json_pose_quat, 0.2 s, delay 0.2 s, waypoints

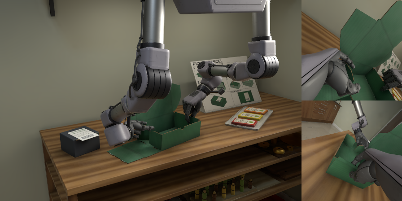R 267 -116 57, 1 16 -99, 2 99 16, 0, tips 13 53 121, 23 70 125, 5 44 60, -12 43 56, -28 40 51. L 283 112 73, -2 -97 -22, -100 0 10, 28, tips 15 -17 124, 23 -75 126, 5 -44 74, -11 -40 66, -27 -38 60. Base. Camera -748 745 525, 81 -52 -27, -54 -84 -3
{"right": {"position": [0.267, -0.116, 0.057], "rotation": [0.004, 0.013, 0.997, 0.078], "gripper": 0.000, "thumb": [0.013, 0.053, 0.121], "index": [0.023, 0.070, 0.125], "middle": [0.005, 0.044, 0.060], "ring": [-0.012, 0.043, 0.056], "little": [-0.028, 0.040, 0.051]}, "left": {"position": [0.283, 0.112, 0.073], "rotation": [0.466, 0.575, -0.531, 0.412], "gripper": 0.028, "thumb": [0.015, -0.017, 0.124], "index": [0.023, -0.075, 0.126], "middle": [0.005, -0.044, 0.074], "ring": [-0.011, -0.040, 0.066], "little": [-0.027, -0.038, 0.060]}, "base": [0.000, 0.000, 0.000]}

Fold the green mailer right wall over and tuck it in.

{"right": {"position": [0.266, -0.117, 0.055], "rotation": [0.003, 0.010, 0.978, 0.207], "thumb": [0.020, 0.078, 0.106], "index": [0.021, 0.040, 0.112], "middle": [0.005, 0.045, 0.064], "little": [-0.028, 0.040, 0.052]}, "left": {"rotation": [0.467, 0.575, -0.531, 0.413], "thumb": [0.015, -0.017, 0.125], "ring": [-0.011, -0.040, 0.067]}, "base": [0.000, 0.000, -0.001]}
